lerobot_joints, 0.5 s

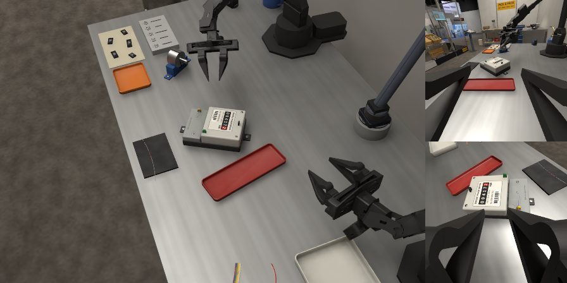R joints 17 4 120 66 47 84, 414 -220 129, 20 76 -63, 94 -32 -9, 30. L joints 23 -21 157 123 56 28, 280 222 194, 38 -92 -9, -92 -37 -14, 66. Camera 629 736 992, -13 -63 -76, -96 26 -5
{"right_j1.pos": 16.9, "right_j2.pos": 3.8, "right_j3.pos": 119.9, "right_j4.pos": 66.3, "right_j5.pos": 46.7, "right_j6.pos": 83.8, "right_grip.pos": 45, "left_j1.pos": 23.0, "left_j2.pos": -21.2, "left_j3.pos": 157.4, "left_j4.pos": 122.9, "left_j5.pos": 56.1, "left_j6.pos": 27.8, "left_grip.pos": 100}

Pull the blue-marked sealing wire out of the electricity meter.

{"right_j1.pos": 29.0, "right_j2.pos": 15.8, "right_j3.pos": 100.7, "right_j4.pos": 36.0, "right_j5.pos": 39.5, "right_j6.pos": 119.4, "right_grip.pos": 45, "left_j1.pos": 23.0, "left_j2.pos": -21.2, "left_j3.pos": 157.4, "left_j4.pos": 122.9, "left_j5.pos": 56.1, "left_j6.pos": 27.8, "left_grip.pos": 100}
